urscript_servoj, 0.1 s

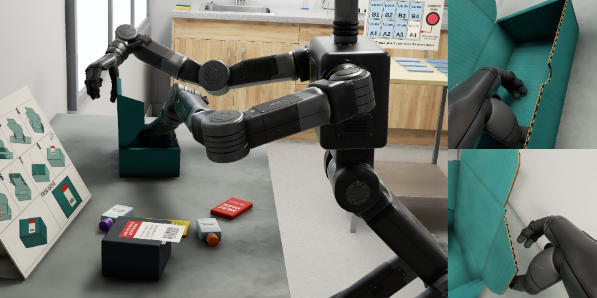R joints 77 1 25 41 33 -98 -49, 666 -152 1004, -6 43 -90, 60 73 31, 52, tips 15 13 124, 24 81 125, 7 80 126, -10 40 66, -21 39 59. L joints 79 29 -83 103 54 -62 40, 499 5 867, 0 0 -100, -79 61 0, 54, tips 15 -12 124, 23 -81 125, 7 -80 125, -10 -40 66, -21 -39 60. Torso joints 253. Base. Camera 332 1827 1490, -1 -95 -30, -100 -1 4
servoj([1.3510, 0.0220, 0.4365, 0.7171, 0.5842, -1.7109, -0.8617]) # right
rq_move(117) # right
set_thumb([0.015, 0.013, 0.124]) # right
set_index([0.024, 0.081, 0.125]) # right
set_middle([0.007, 0.080, 0.126]) # right
set_ring([-0.010, 0.040, 0.066]) # right
set_little([-0.021, 0.039, 0.059]) # right
servoj([1.3800, 0.5047, -1.4508, 1.7924, 0.9452, -1.0896, 0.6989]) # left
rq_move(112) # left
set_thumb([0.015, -0.012, 0.124]) # left
set_index([0.023, -0.081, 0.125]) # left
set_middle([0.007, -0.080, 0.125]) # left
set_ring([-0.010, -0.040, 0.066]) # left
set_little([-0.021, -0.039, 0.060]) # left
set_torso([0.253])
set_base([0.000, 0.000, 0.0000])

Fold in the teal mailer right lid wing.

servoj([1.1890, -0.0083, 0.4115, 1.0363, 0.6847, -1.7775, -0.7337]) # right
rq_move(116) # right
set_index([0.024, 0.080, 0.125]) # right
set_middle([0.007, 0.081, 0.126]) # right
set_little([-0.021, 0.040, 0.059]) # right
servoj([1.3584, 0.5043, -1.4664, 1.7822, 0.9295, -1.0757, 0.6983]) # left
rq_move(151) # left
set_thumb([0.016, -0.019, 0.125]) # left
set_index([0.023, -0.078, 0.126]) # left
set_middle([0.007, -0.088, 0.127]) # left
set_ring([-0.010, -0.040, 0.065]) # left
set_torso([0.252])
